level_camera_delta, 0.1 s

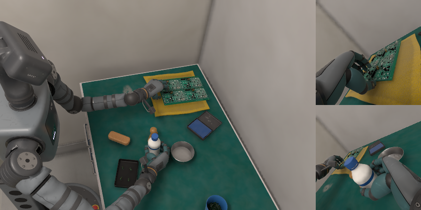R 55 1082 669, -28 34 90, 95 -1 30, 43, tips 15 17 124, 22 73 125, 4 75 125, -12 76 121, -28 71 109. L 95 1096 987, 37 82 43, -61 57 -55, 36, tips 15 -21 124, 21 -74 125, 5 -72 125, -12 -68 121, -28 -70 110. Camera 1143, 5 77 64, 100 -7 0

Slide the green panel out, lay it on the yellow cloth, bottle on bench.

R500502499500500500485t498529493i499485497m500489496r501495499l500500500 L492501489498501502533t500520500i500485501m499483501r499478500l500481500
